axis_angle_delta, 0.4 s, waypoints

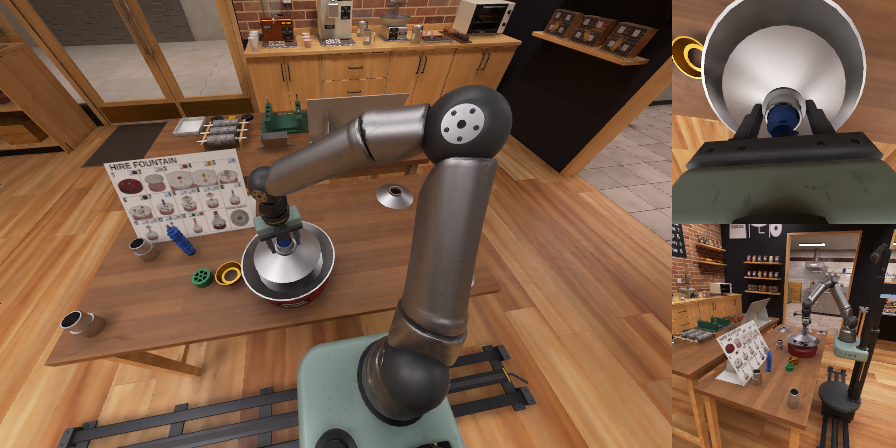R 392 224 173, 0 0 -100, 26 -97 0, 61. Base. Camera 8 138 709, 63 -10 -77, -16 -99 0

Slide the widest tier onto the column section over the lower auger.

position: 0.0 0.0 -0.4; rotation: -0.11 0.75 0.65 0.4; gripper: 7.6
base: 0.0 0.0 0.0
